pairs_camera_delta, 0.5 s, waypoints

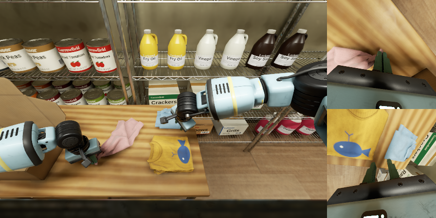R 80 77 617, 0 43 90, -54 -76 37, 32. L -315 232 567, 0 71 70, -89 32 -33, 2. Base. Head 0 44. Camera 1439, 0 -72 -69

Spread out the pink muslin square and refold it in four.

R: position x=+0 y=-5 z=+4 rotation rx=+0.0 ry=-5.0 rz=-10.7 grip=-3 | L: position x=-5 y=+21 z=-13 rotation rx=+0.1 ry=-13.2 rz=-12.7 grip=+3 | base forward=+0 left=+0 turn_left=+0.0 | head pan=+0.0 tilt=-0.1
